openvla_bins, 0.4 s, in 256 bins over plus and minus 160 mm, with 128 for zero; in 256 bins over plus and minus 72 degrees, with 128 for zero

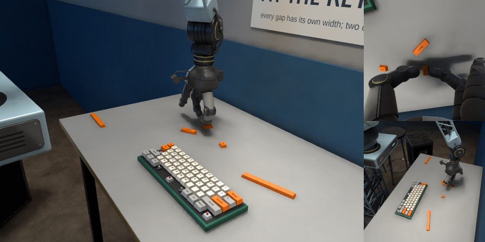R 63 -10 967, -1 91 41, -28 -40 87, 19, tips 0 -23 158, 30 119 162, 0 20 160, -30 124 157. Camera 437, 1 -91 -42

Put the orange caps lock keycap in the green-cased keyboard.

133 133 142 128 118 124 33 128 128 128 128 128 128 128 128 128 128 128 128
